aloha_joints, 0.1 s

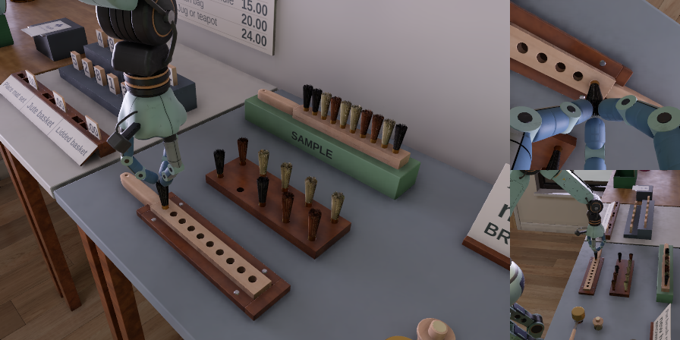R joints 2 22 109 0 42 -66, 449 -12 86, 0 0 -100, 43 90 0, 7, tips 0 -11 145, 11 6 144, -10 6 144. Torso joints 270. Base. Camera -12 -342 507, 75 28 -60, 36 -93 1
[0.027, 0.378, 1.896, 0.007, 0.730, -1.161, 0.05, 0.000, -0.011, 0.145, 0.011, 0.006, 0.144, -0.010, 0.006, 0.144, 0.270, 0.000, 0.000, 0.000]

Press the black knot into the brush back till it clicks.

[0.042, 0.397, 1.821, 0.012, 0.787, -1.179, 0.22, 0.000, -0.025, 0.147, 0.021, 0.012, 0.147, -0.021, 0.012, 0.147, 0.271, 0.000, 0.000, 0.000]
